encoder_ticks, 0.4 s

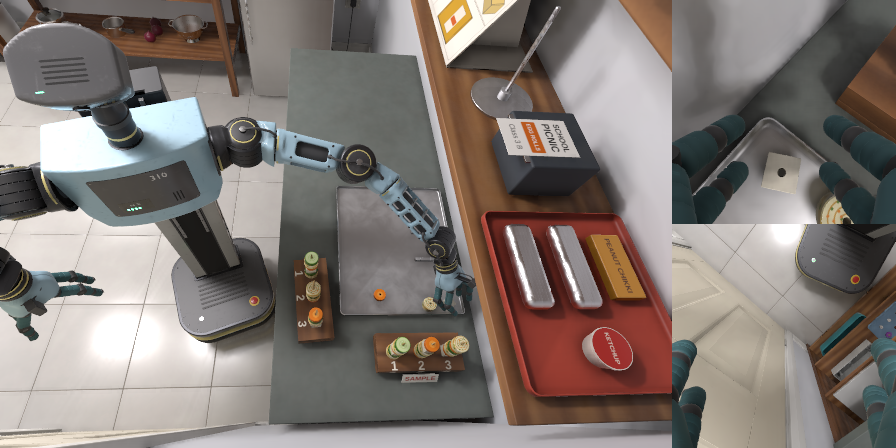R joints 143 70 -116 138 -61 94 133, 302 -218 273, 0 0 -100, -39 92 0, 112, tips 19 -66 131, 19 66 131, -19 66 131, -19 -66 131. L joints 79 69 -111 42 -53 28 -112, 556 694 59, 61 21 -77, 33 -94 0, 51, tips 19 34 131, 19 -34 131, -19 -34 131, -19 34 131. Torso joints 735. Base. Camera 671 181 1027, -43 24 -87, 36 93 8
3678,2842,724,3623,1359,3113,3556,112,19,-66,131,19,66,131,-19,66,131,-19,-66,131,2949,2832,786,2530,1445,2367,770,51,19,34,131,19,-34,131,-19,-34,131,-19,34,131,735,0,0,2048

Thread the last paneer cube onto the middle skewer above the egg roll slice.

3677,2841,724,3622,1359,3113,3555,112,19,-66,131,19,66,131,-19,66,131,-19,-66,131,2922,2818,804,2505,1474,2367,737,47,19,28,131,19,-28,131,-19,-28,131,-19,28,131,735,0,0,2048
